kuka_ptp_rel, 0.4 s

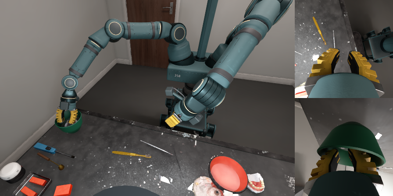R joints 49 60 15 58 -5 25 -74, 651 -601 69, 56 -1 -83, -36 90 -26, 24. L joints -17 58 -2 76 14 55 76, 598 -80 190, -18 -45 -87, -92 39 -1, 23. Torso joints 113. Camera 993 -53 618, -73 -24 -64, -30 95 -2

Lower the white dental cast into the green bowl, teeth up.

R: PTP_REL {A1 -0.44, A2 -9.22, A3 -0.48, A4 8.77, A5 0.30, A6 0.13, A7 2.49}
R: GRIP(22.0)
L: GRIP(21.0)
